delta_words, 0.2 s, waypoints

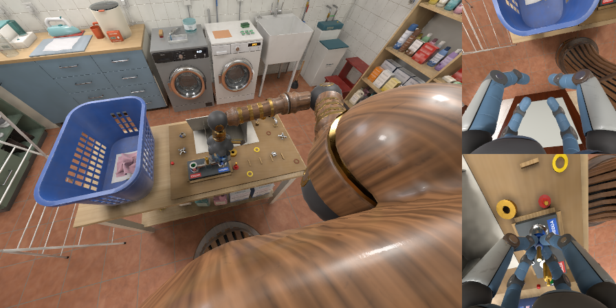R -51 733 430, 0 100 0, -73 0 -68, 13, tips 0 -16 179, 16 0 179, 0 17 180, -17 0 179. L -587 339 17, 0 100 0, 67 0 74, 60, tips 0 40 178, 40 0 178, 0 -40 179, -40 0 178. Base. Head -28 58. Camera 1646, 0 85 52, 100 0 0

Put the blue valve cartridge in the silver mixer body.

R down 4 tipaway 0 close 13t500507496i491499495m501490495r508500496 L right 0 open 1t500500500i500500500m500499500r500500500 B500500500
